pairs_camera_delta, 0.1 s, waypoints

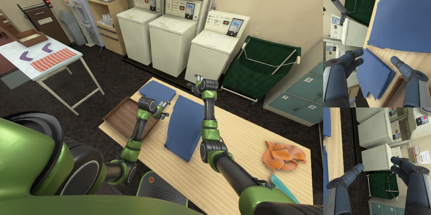R 250 -195 857, 3 -58 81, 26 -78 -57, 61, tips 0 -40 146, 12 39 147, -12 39 147. L 37 10 812, 55 -18 82, -12 95 29, 62, tips 0 40 145, 12 -39 146, -12 -39 146. Base. Head 14 54. Camera 1604, -1 -58 -82

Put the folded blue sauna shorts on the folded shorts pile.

R: position x=-2 y=+19 z=-14 rotation rx=-2.2 ry=+0.5 rz=-19.0 grip=+1 thumb thumb_x=+0 thumb_y=+0 thumb_z=+0 index index_x=+0 index_y=+1 index_z=+0 middle middle_x=+0 middle_y=+1 middle_z=+0 | L: position x=+1 y=-6 z=+3 rotation rx=+8.0 ry=+2.5 rz=+14.9 grip=+1 thumb thumb_x=+0 thumb_y=+0 thumb_z=+0 index index_x=+0 index_y=+0 index_z=+0 middle middle_x=+0 middle_y=+0 middle_z=+0 | base forward=+0 left=+1 turn_left=+0.0 | head pan=+0.1 tilt=+0.0
